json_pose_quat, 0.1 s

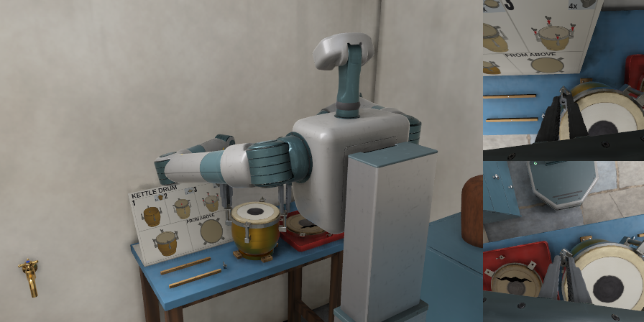R 481 -89 206, 0 0 -100, 33 94 0, 14. L 655 81 205, 0 0 -100, 11 -99 0, 14. Base. Camera -806 794 950, 83 -45 -33, -48 -88 -3
{"right": {"position": [0.481, -0.089, 0.206], "rotation": [0.000, 0.170, 0.985, -0.001], "gripper": 0.014}, "left": {"position": [0.655, 0.081, 0.205], "rotation": [0.001, -0.999, -0.053, 0.002], "gripper": 0.014}, "base": [0.000, 0.000, 0.000]}

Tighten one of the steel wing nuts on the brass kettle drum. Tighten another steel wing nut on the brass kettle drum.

{"right": {"position": [0.481, -0.090, 0.206], "rotation": [0.000, 0.443, 0.897, -0.001], "gripper": 0.000}, "left": {"position": [0.656, 0.082, 0.205], "rotation": [0.001, -0.971, 0.237, 0.002], "gripper": 0.000}}
